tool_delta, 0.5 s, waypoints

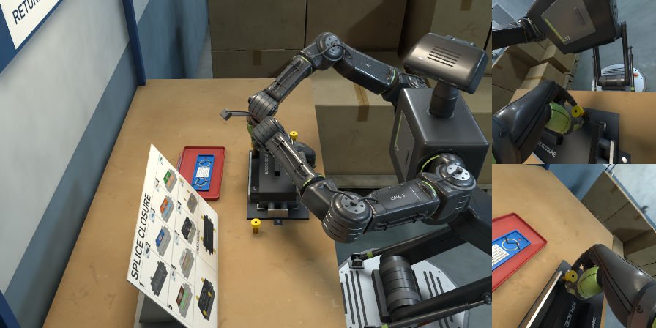R 3 904 1222, 0 100 1, -10 -1 99, 13, tips 14 27 124, 15 66 126, 6 45 63, -10 43 56, -22 41 51. L 132 903 1048, 0 100 1, -81 0 -59, 14, tips 16 -27 124, 15 -66 125, 7 -45 63, -10 -43 56, -22 -42 51. Base. Camera 996, -2 63 78, 100 2 0

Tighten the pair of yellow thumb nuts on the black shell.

R500499499500500378502t500499500i500501500m500499506r500498506l500499503 L501499500500500379502t499502500i499498500m500502507r500503505l501503504
